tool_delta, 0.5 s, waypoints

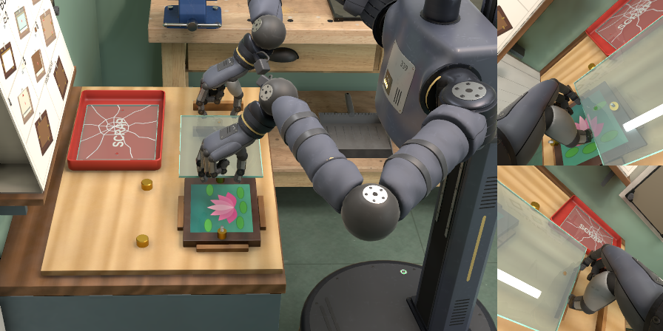R -34 1006 1560, 0 100 1, -100 0 -4, 32, tips 14 14 124, 15 79 125, 6 43 75, -10 40 66, -22 39 60. L -23 1005 1326, 0 100 0, 100 0 5, 32, tips 14 -14 125, 15 -80 125, 6 -44 74, -10 -40 67, -22 -39 60. Base. Camera 1092, 2 59 81, 100 -3 0

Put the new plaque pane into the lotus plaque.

R622499501500501499499t507500500i502500501m500500500r500500500l500500500 L386501504500501501499t507499499i502501500m500500501r499500500l500500500 B500500500
